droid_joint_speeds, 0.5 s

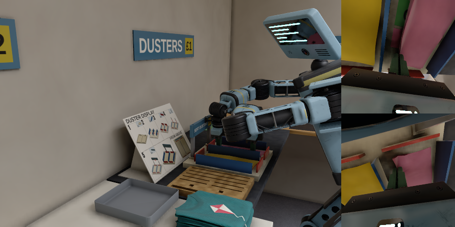R joints 114 -3 -106 64 -89 84 -113, 540 17 50, 1 -17 -98, -1 -98 17, 2. L joints 99 25 -91 119 72 -81 95, 366 20 50, 0 -17 -99, 0 -99 17, 2. Torso joints 418. Base. Camera 84 1425 551, 45 -86 -21, -89 -46 -1

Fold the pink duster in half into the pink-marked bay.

[0.00, 0.00, 0.00, 0.00, 0.00, 0.00, 0.00, 0.87, 0.00, 0.01, 0.00, 0.01, -0.02, 0.01, 0.00, 0.87, 0.000, 0.000, 0.000, 0.000]
